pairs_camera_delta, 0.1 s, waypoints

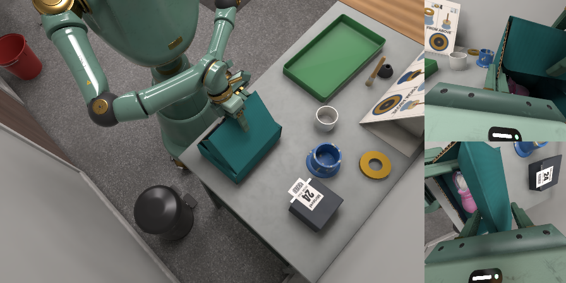R 78 -57 964, 40 60 69, 58 42 -70, 66. L 140 -125 1038, 71 63 -32, -70 69 -18, 2. Base. Camera 1053, -13 -39 -91

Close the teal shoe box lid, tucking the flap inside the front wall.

R: position x=+0 y=+0 z=-1 rotation rx=-0.3 ry=+0.4 rz=-0.1 grip=-1 | L: position x=-2 y=+0 z=-1 rotation rx=-0.4 ry=-0.3 rz=+0.2 grip=-2 | base forward=+1 left=+0 turn_left=+0.0
